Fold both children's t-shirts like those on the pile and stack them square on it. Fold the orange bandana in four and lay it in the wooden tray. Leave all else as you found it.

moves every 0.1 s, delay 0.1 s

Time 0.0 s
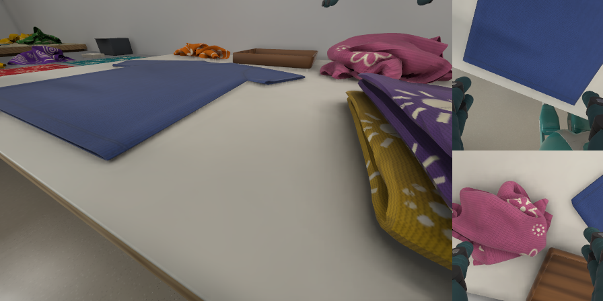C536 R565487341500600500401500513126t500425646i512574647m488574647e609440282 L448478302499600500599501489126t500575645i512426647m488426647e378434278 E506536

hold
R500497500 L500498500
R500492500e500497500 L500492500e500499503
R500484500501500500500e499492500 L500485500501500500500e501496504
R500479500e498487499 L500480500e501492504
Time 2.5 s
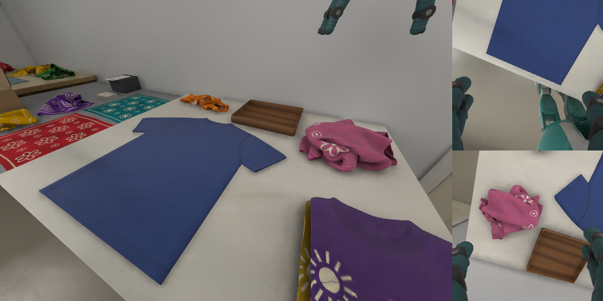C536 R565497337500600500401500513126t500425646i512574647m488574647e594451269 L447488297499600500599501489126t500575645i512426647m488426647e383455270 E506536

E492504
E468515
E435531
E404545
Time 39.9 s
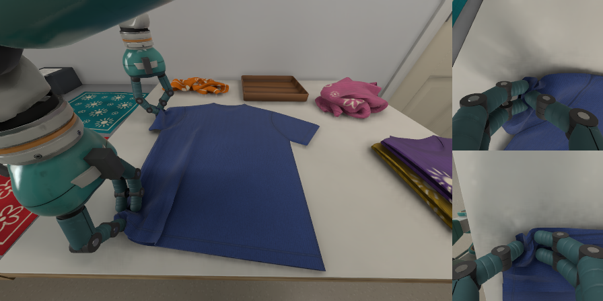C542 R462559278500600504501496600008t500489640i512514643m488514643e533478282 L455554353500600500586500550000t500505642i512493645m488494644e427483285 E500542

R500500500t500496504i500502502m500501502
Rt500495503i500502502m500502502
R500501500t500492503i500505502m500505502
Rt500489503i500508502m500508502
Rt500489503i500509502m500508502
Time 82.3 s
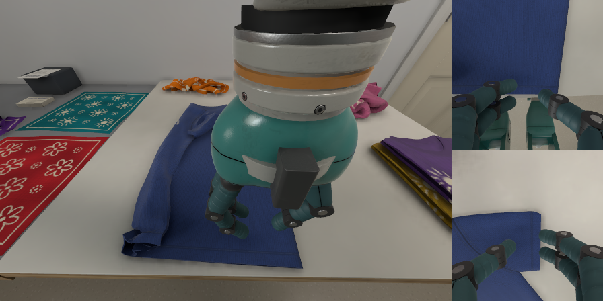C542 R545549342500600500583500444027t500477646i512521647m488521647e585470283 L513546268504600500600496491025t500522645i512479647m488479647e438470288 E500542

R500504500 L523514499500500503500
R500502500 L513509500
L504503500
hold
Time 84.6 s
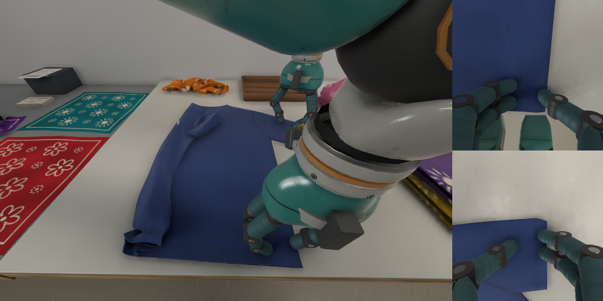C542 R545559343503600498582497443024t500479645i512520647m488520647e580476284 L520558268497600500600503492024t500521645i512479646m488479646e452478286 E500542

Rt500514495i500489496m500489496 L497505500t500480491i500516494m500517494
Rt500519492i500485495m500485495 Lt500478489i500518493m500518493
R500501501t500519491i500484494m500484494 L499502500t500485493i500513496m500513496
R499499502t500512495i500489497m500489497 L499501500t500491497i500508498m500508498
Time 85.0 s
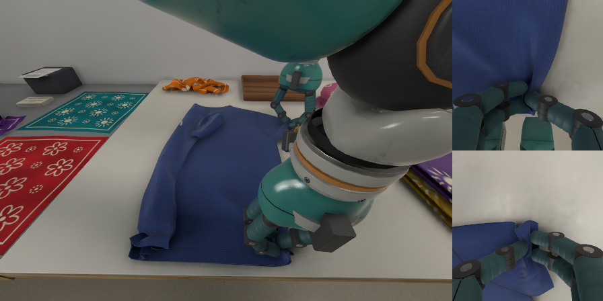C542 R544559343503600498582497443000t500495639i512508642m488508642e579477284 L519559267497600500600503492000t500505639i512492642m488493642e451478286 E500542

R498499501t500506498i500493498m500493498 Lt500493498i500507499m500506499
R498500501t500505499i500495499m500494499 L498502500t500493498
Rt500504499m500495499
R499501501i500495499 L497502500
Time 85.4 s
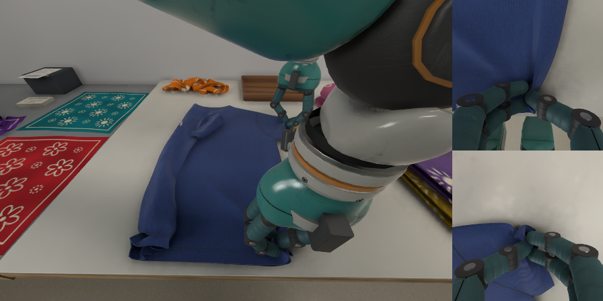C542 R544559344503600498582497443000t500495640i512507643m488508644e578477284 L519559267497600500600503492000t500506641i512493643m488493643e451478286 E500542

R499501501t500505499 Lt500493498m500506499
R498501501t500507498i500493498m500493498 L497503500t500491496i500508497m500508497
Rt500508497i500492497m500491497 Lt500487493i500512495m500511495
R498501501t500511495i500490496m500489496 L497503501t500484491i500514494m500513494
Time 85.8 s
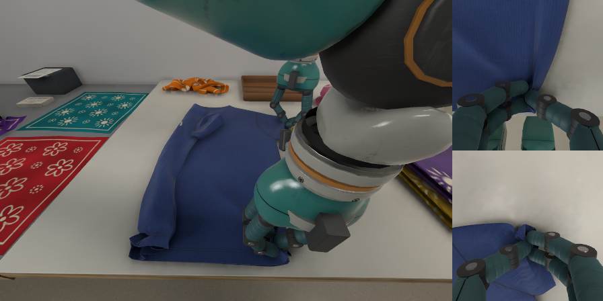C542 R543559344503600498582497443000t500495642i512507644m488508645e577477284 L518559267498600500600502492000t500506641i512493644m488494643e450478287 E500542

Ri500489495m500488495 L497503501t500483491i500515494m500514494
R499501501t500514493i500487495m500486494 L497503500t500483490i500515493
R499501501t500517490i500484493m500483492 L497503500t500482490i500515493
R498501501t500518489i500483492m500482491 L497504501m500514493
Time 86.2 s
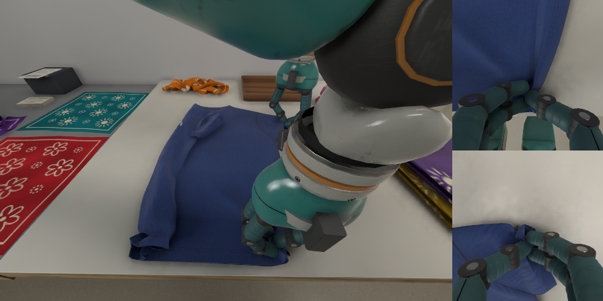C542 R543559344503600498582496443000t500496642i512506645m488508645e577477285 L518559267498600501600502492000t500506641i512493644m488495644e450478287 E500542

Rt500519489 L497504501
R500501501m500482491
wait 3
R500499501 L498501500
R500496501 L497499500
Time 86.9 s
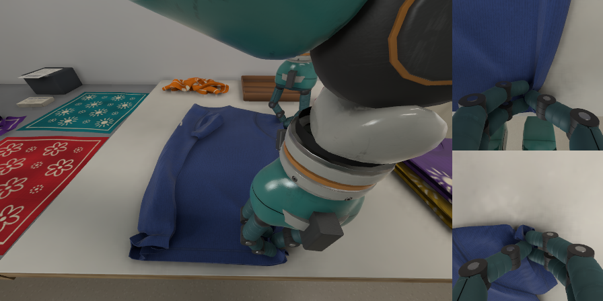C542 R542559345503600498582497443000t500496642i512506645m488507645e576477285 L517559268498600500600502491000t500505641i512493644m488495644e450478287 E500542

R499493500m500481491 L498496501
R499492500 L499493500i500516492
R500493500 L500493500t500482489
R500495500t500519488i500483491 L500495500
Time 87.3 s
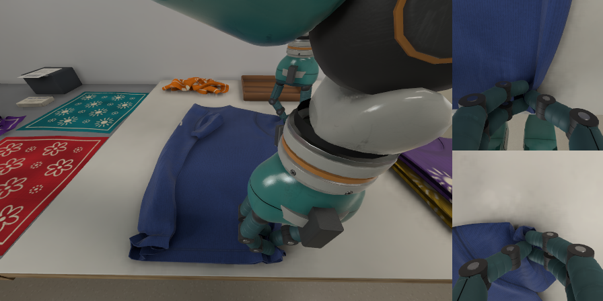C542 R542556345503600498582497443000t500496642i512506645m488507645e577475285 L517556268497600501600503492000t500505642i512493644m488495644e449476287 E500542

R499497500
hold
L499500500
hold
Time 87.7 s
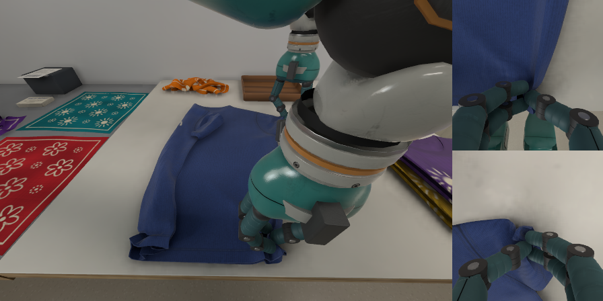C542 R542555345503600498582497443000t500496642i512505645m488507645e577474285 L517555268497600500600503492000t500505642i512493644m488495644e449476287 E500542

R500500500
R499496500501499499500 L500499500500500498500
R497492500502497499500 L499497500500500496500
R496490500502496499500 L499496499500500495500
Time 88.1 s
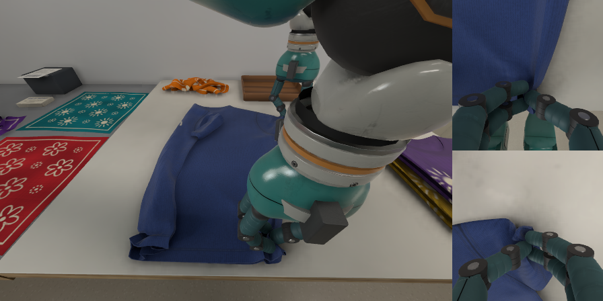C542 R541554345503600499582496443000t500496642i512505645m488507645e577474285 L516555268498600500600502492000t500505642i512493644m488495644e448475287 E500542

R495490499502496499500 L499497499499500495500
R495489499502497499500 L499497500499500495500
R494489500502497499500 L499496500500500495500
R493489500503496499500 L498496500500500495500
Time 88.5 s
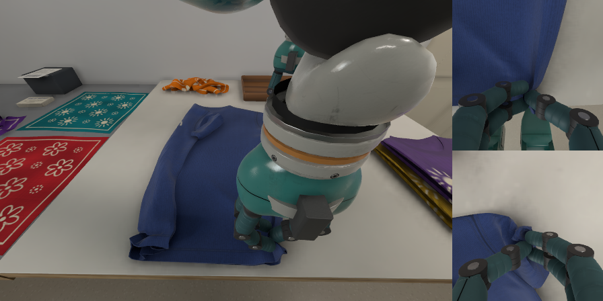C542 R539549345505600502585497448000t500496642i512505645m488507645e578470285 L516553268506600500599494492000t500505642i512493644m488495644e443476287 E500542

R491489500503495499500 L497497499500500494500
R490489500503495499500 L497497500500500493500
R489489500503495498500 L497496500500500493500
R488489500503493498500 L497496500500501493500
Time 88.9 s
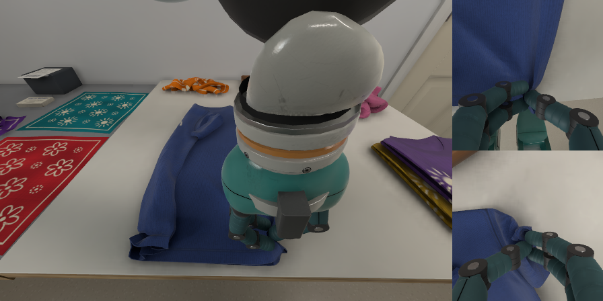C542 R535543345507599508589498455000t500496642i512505645m488507645e578466285 L515551268517599500598484492000t500505642i512493644m488495644e434476287 E500542

R486489500503492497500 L496497500500500492500
R483489500503490495500 L495497499499500491500
R480488500503488494500 L494496499499500490500
R478488500503488494500 L493497500500500490500
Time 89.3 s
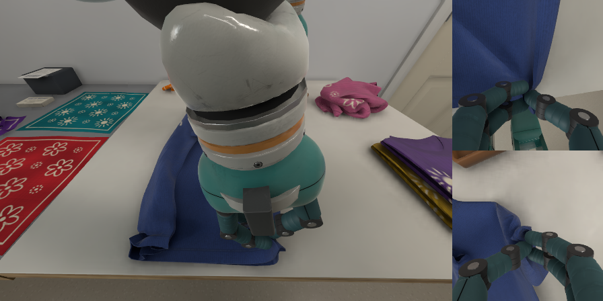C542 R529539345510599513594495465000t500496642i512505644m488507645e574463286 L514550268527596500596473492000t500505642i512493644m488495644e427477286 E500542

R476490499504488494500 L493498500500500490500
R476493499504487494500 L493498499500500489500
R476496500503487494500 L492499499500500489500
R476500500502488493500 L491500500500500489500
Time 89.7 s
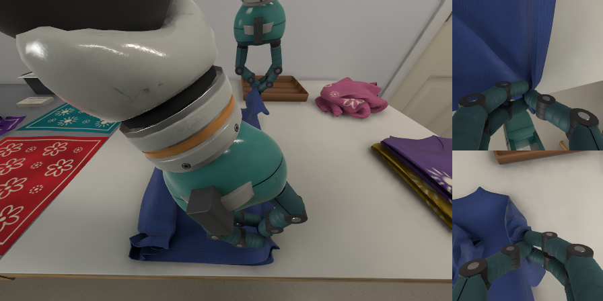C542 R518534345517596522598486486000t500496642i512505644m488507645e563460287 L511548268544590499589456492000t500505642i512493644m488495644e411481281 E500542

R476502500502488493500 L492501500500500490500
R476506500501489493500 L492502499500500490500
R478509500501489493500 L492503499500500490500
R479510500501489493500 L492504499500500490500e479504486
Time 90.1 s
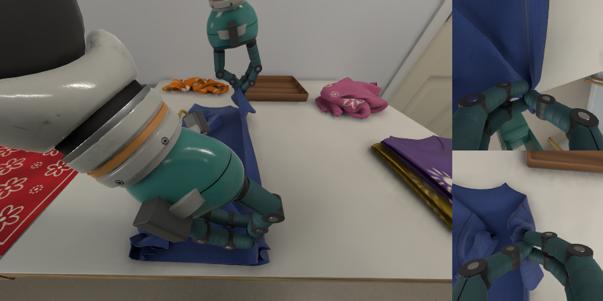C542 R509535346522594527597477501000t500496642i512504644m488507645e554461287 L508549268556583499583444492000t500505641i512493644m488495644e402484276 E500542

R480510501501490493500 L493503500500500491500e482502487
R483510500500491494500 L494503500500501492500
R485509500500492494500 L495503500500500492500
R487511500500494495500 L495504499500500493500
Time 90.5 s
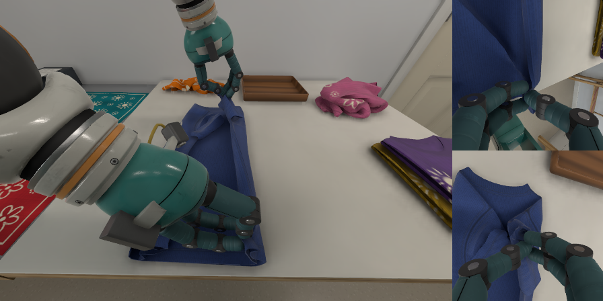C542 R500539346527591531593467516000t500496642i512504644m488507645e542465286 L505550268567574499574433492000t500505641i512493644m488495644e394486270 E500542

R488511500500495495500 L495503499500500494500
R490510501499495495500 L496503500500500494500
R491510500499495496500 L497504500500500494500
R492510500500496496500 L497503500500500495500
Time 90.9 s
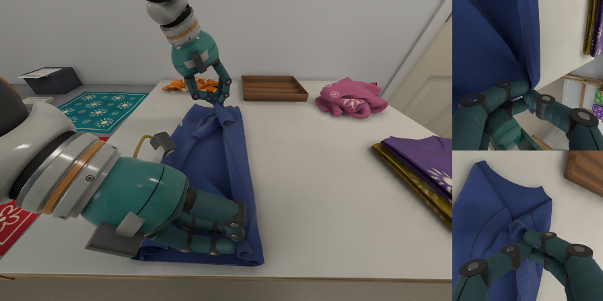C542 R495544346532589533588460524000t500496642i512504644m488507645e532470283 L503551267574567499567426492000t500505641i512493644m488495644e389488265 E500542

R493510500500496496500 L497503500500500496500
R493510500499496496500 L497503499500500496500
R494510501499496497500 L498503499500500495500
R495510500500496497500 L498503500500500495500
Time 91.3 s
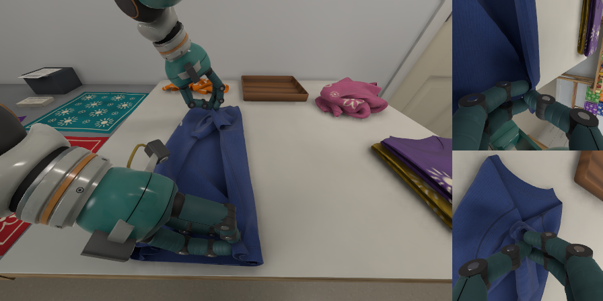C542 R492548346535587533584455530000t500496642i512504644m488507645e524475279 L502552267579562499561422492000t500505641i512493644m488495644e386488263 E500542

R496508500500497497500i500485492 L498503500500500496500
R497505500500498498500
hold
hold
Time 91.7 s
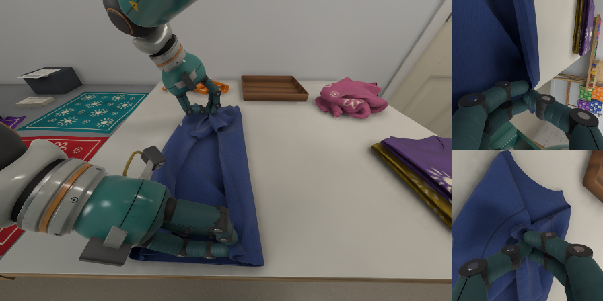C542 R490552346537586535581452534000t500496642i512504644m488507645e518480275 L502553267582557499557418492000t500505641i512493644m488495644e386488262 E500542

hold
Rt500519489 Lt500484491i500515493m500513494
R500500500500500501500t500512494i500491496m500488495 Lt500485492i500513494m500511495
R500500500500500502500t500499500i500502500m500499499 Lt500490496i500509497m500507497
R500500500501500502500t500490503i500509502m500506501 L499500500t500502501i500499500m500498500
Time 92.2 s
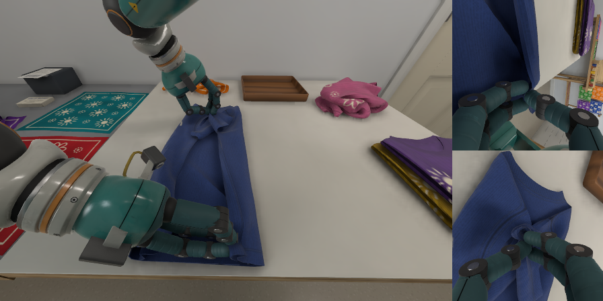C542 R490552346537586535581452534000t500496642i512504644m488507645e519479275 L502553267582557499557418492000t500505642i512493644m488495644e386488262 E500542

R499500500t500486503i500513502m500509501 Lt500510503i500494502m500492502
R498499500501499501500t500488503i500510502 L498499500t500512503i500492502m500490502
R498499499501499502500t500491502i500508501m500508501 L498499500t500513503i500491502m500490502
R499499500t500496500 L498499500t500507501
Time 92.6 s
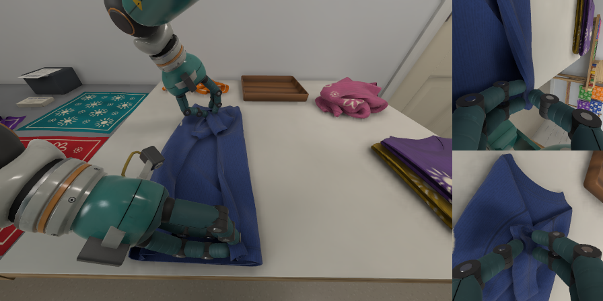C542 R490552346534587536582453534013t500484645i512515646m488514646e522478277 L501553267582557499557418492006t500512644i512489646m488489646e385488262 E500542

R499500500500500501500t500496500i500505500m500505500 L498499500t500505500i500495500m500495500
R497500500500499502500 L497499500t500504500i500495500m500496500
R498499500501499502500t500495500i500505500m500505500 L497499500m500496500
R498498500501500502500 L497499500500500501500i500497500
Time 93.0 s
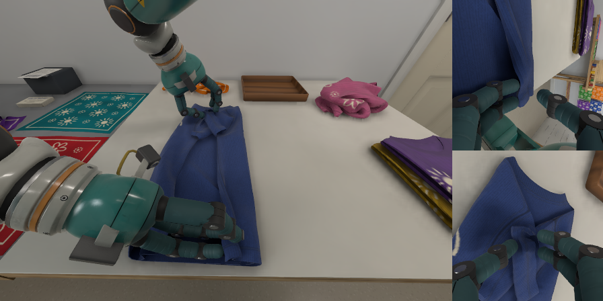C542 R489551346532587537583455534024t500479646i512520647m488520647e524477278 L500552267582557499557418492022t500520645i512482647m488482646e385486262 E500542

R497497500501500503500i500503500 L495499500500500503500t500501500
R496494500501500505500 L493498500500500506500
R495491499501500506500 L490498501500500508500
R495489498501500507500t500499500i500501500m500501500 L489497501500500508500t500501500i500499500m500499500
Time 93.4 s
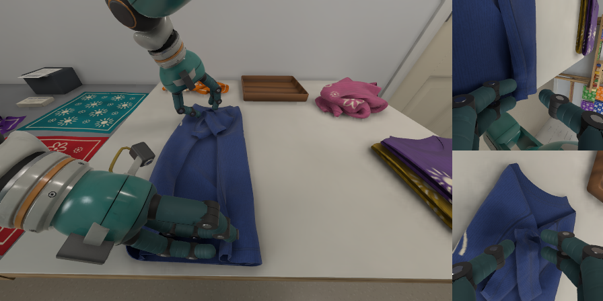C542 R487549346526588539585460533031t500475646i512524647m488524647e528473281 L497552267578562499562422492026t500522645i512479647m488479647e383483262 E500542

R495490498501500507500 L488497500500500507500
R496490498500501507500t500499500 L488497500499499507500
R498490497499504506500 L489497500497497506500
R501491497497507505500 L490497500496494505500t500501500i500499500m500499500
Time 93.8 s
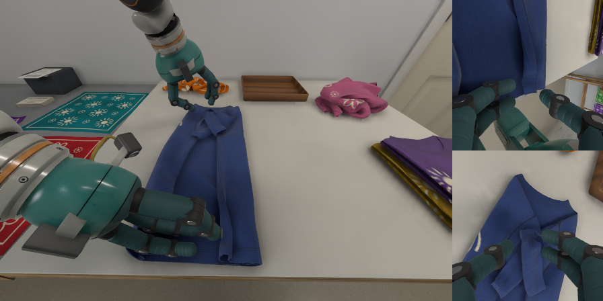C542 R485545345518590540590469532033t500474646i512524647m488524647e534468283 L492551268571571499571429493028t500523645i512478647m488478647e382478261 E500542

R503493496496508505500 L490497501495492505500
R505493495497508505500 L489496501495492505500e496492498
R506492495497509505500 L490496501495493505500e497491498
R507493494496509505500 L491496502495493505500e497493498
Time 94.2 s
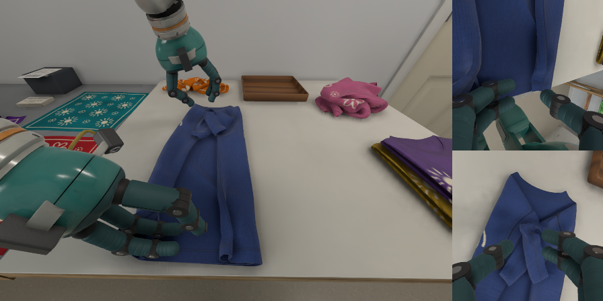C542 R486542344515593534594476523033t500474646i512525647m488524647e537467285 L487549268566575501575434505029t500524645i512477647m488477647e380476260 E500542

R508492493496508505500 L490495502495492505500e497493497
R510494491496508505500 L490496502495492505500e497493498
R512492491497509505500 L490495503496492505500
R513493490497509505500 L490495503495492505500
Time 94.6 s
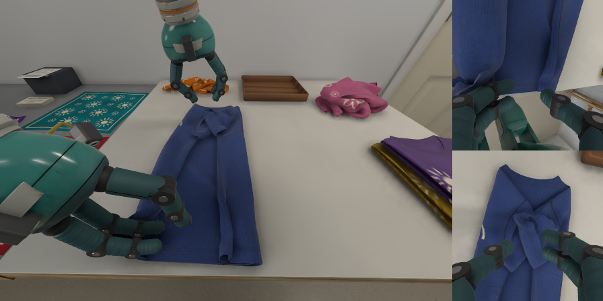C542 R489538340512595528598485511033t500474646i512525647m488524647e544464286 L483548269560580503579441519030t500524645i512477647m488477647e379473259 E500542

R514494489496509505500 L491494503495493505500
R515494489496509505500 L491494504495493505500t500501500i500499500m500499500
R517494488496508505500 L490494504495492505500
R519494487496508505500 L490494505495492505500
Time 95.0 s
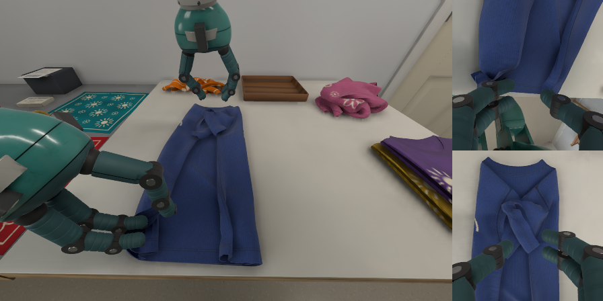C542 R495536335508597522600493498033t500474646i512525647m488524647e554461287 L478546270553585503580449532030t500524645i512477647m488477647e378470258 E500542

R521494486497509505500 L491494505495492505500
R522495486497509505500 L491493505495492505500t500501500i500499500m500499500
R523495485496508506500 L491493505495493505500
R524495484496508506500 L491493505495493505500
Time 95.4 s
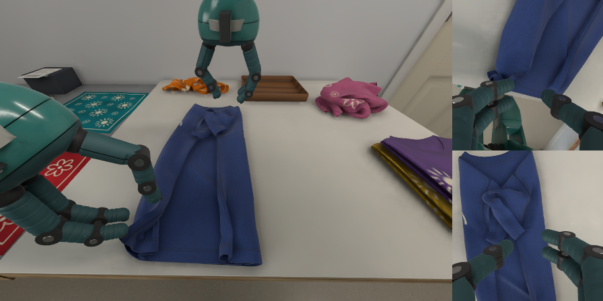C542 R504533329502599517599500485033t500474646i512525647m488524647e568459287 L474543272546589503579458545032t500525645i512476647m488476647e377466258 E500542

R526496483496508505500e534493492 L491493506495492505500
R527496483496509505500 L491493506495492505500
R529495482496509505500 L491492506496493505500
R529497483496508504500 L492493505496493504500
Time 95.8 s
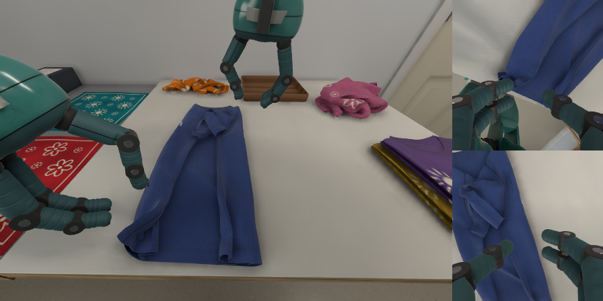C542 R515531321495599512596508472033t500474646i512525647m488524647e584457283 L470540275538592501576468557033t500525645i512476647m488476647e378462258 E500542

R518498489498505503500 L495495504497495503500
hold
hold
hold
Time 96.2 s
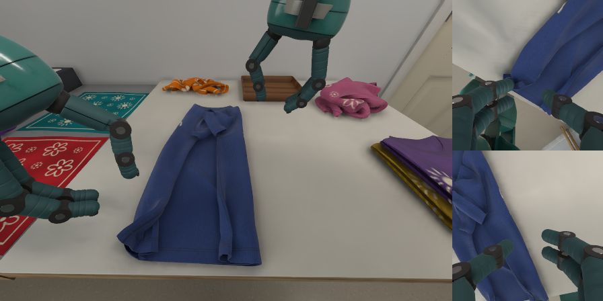C542 R523530316491599509593512465033t500474646i512525647m488524647e594456279 L467538276534594499573474564033t500525645i512476647m488476647e378460258 E500542

hold
hold
R499501495499503500500 L501501499500498500500
R498501490498507500500 L500502499499495501500
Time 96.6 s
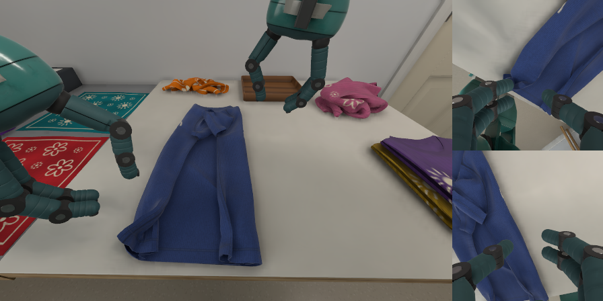C542 R523530316491599509593511464033t500474646i512525647m488524647e594456279 L467538276534594500573474564033t500525645i512476647m488476647e378460258 E500542

R498502487498509500500 L500503498498494502500
R498502486498510500500 L501503498498493502500e503499504
R497503485498511500500 L501503498498493502500
R496503484497512501500 L501502498499492502500
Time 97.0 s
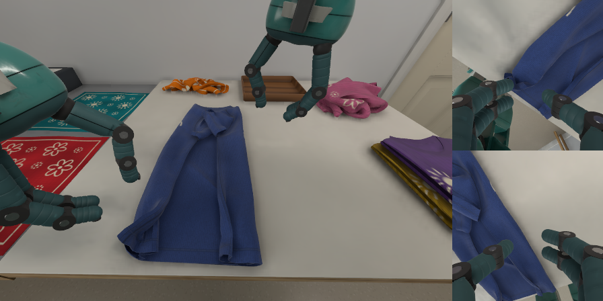C542 R522531310492599507587510451033t500474646i512525647m488524647e594456279 L467539275532595500566477571033t500525645i512476647m488476647e379460260 E500542

R495504482497513501500 L500503498498491503500
R495505481497514500500 L501503498498491503500
R494506479497514500500 L501504498498490503500
R494507478497515501500 L501504497497489503500
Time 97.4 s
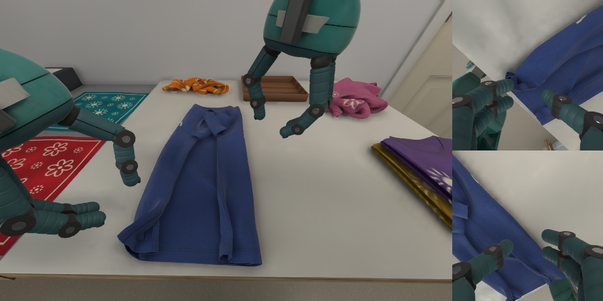C542 R520533302493600504575508434033t500474646i512525647m488524647e594457279 L468541275527596502557482580033t500525645i512476647m488476647e381461261 E500542

R493507478496517501500 L501504497497489503500
R493508477496518501500 L501504498497489503500
R492509477496517501500 L501504497497488503500
R492510477497517500500e494504503 L501504497498488503500
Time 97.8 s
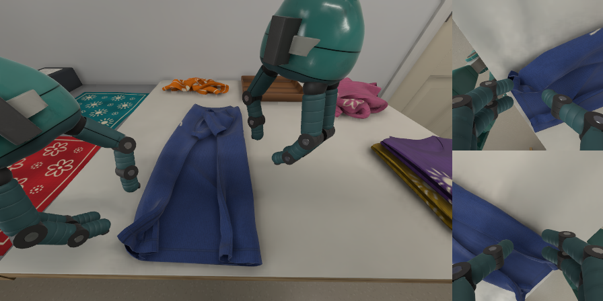C542 R516536292492600501555506417033t500474646i512525647m488524647e593459280 L468542274523597502543488590033t500525645i512476647m488476647e383463264 E500542

R492510478498517500500e493504504 L501504498498489504500
R492510479498517500500e493507504 L501504497497489504500e508501509
R492512480498516500500e492510504 L501504498497490503500
R492511482499515500500 L501503498498491503500
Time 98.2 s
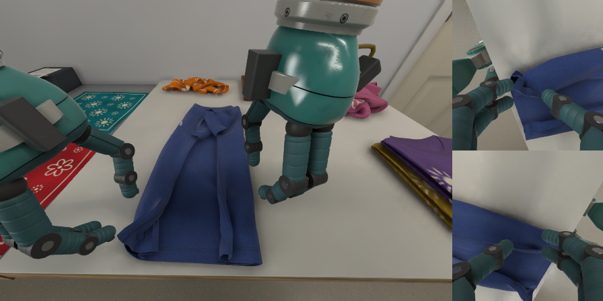C542 R512541281492600500529503404033t500474646i512525647m488524647e589463282 L468544272517599502525494597033t500525645i512476647m488476647e387465268 E500542

R492511483499513500500 L500504498498491503500
R492511484499512500500 L501504498498492502500
R493511486499511500500 L501503498498493502500
R494510488499510500500 L500502499499493502500
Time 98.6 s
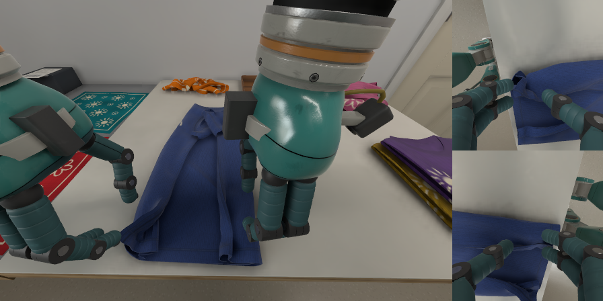C542 R509546275492600500513502401033t500474646i512525647m488524647e585466283 L468546271513599501514498599033t500525645i512476647m488476647e388466269 E500542

R494509488499510500500 L501502499499493502500
R494508489499509500500 L501502499499494501500
R496505494 L500502499499497501500
hold
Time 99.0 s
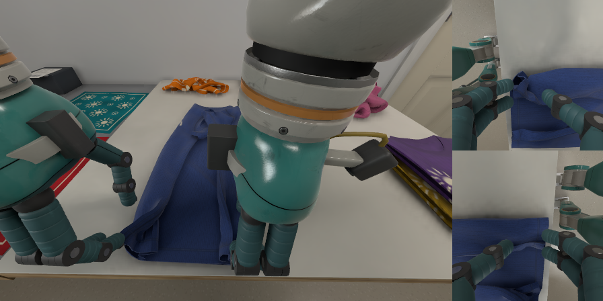C542 R506550270492600500499500400033t500474646i512525647m488524647e582471284 L468546271511599500505499600033t500525645i512476647m488476647e390468270 E500542

L500500500
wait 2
R500501500 L497501502500500501500
R500503500499500499500 L494503504499500502500
R500504500499500498500 L494504504498500503500
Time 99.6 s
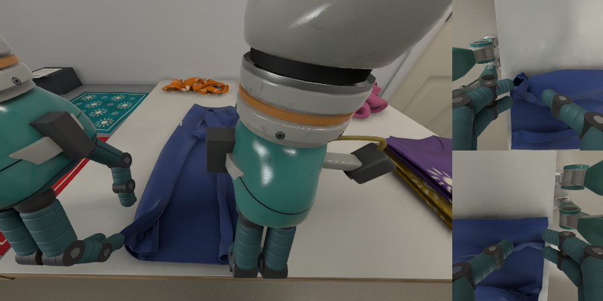C542 R506550270492600500499500400033t500474646i512525647m488524647e581472284 L468547271509600500505500600033t500525645i512476647m488476647e390468270 E500542

R500503500499500498500 L495505503498500503500
R500503500498500498500 L499507502499500503500
R500504500498500498500 L503508501500500504500
R500505500499500498500 L507508501500500504500
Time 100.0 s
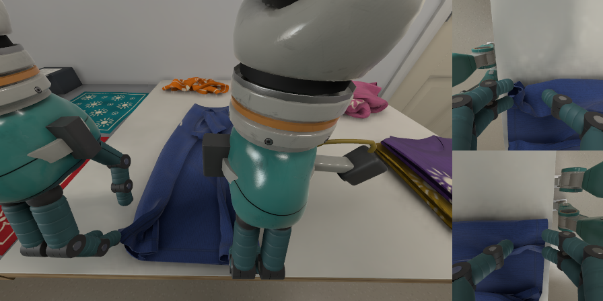C542 R506552270495600497499497400033t500474646i512525647m488524647e580473284 L466550273505600497505502600033t500525645i512476647m488476647e393470272 E500542

R500504500499500498500 L509507500
R500503500499500498500 L511507500500500502500
R499502501 L510506500500500502500e515503509
R500501501 L506503500
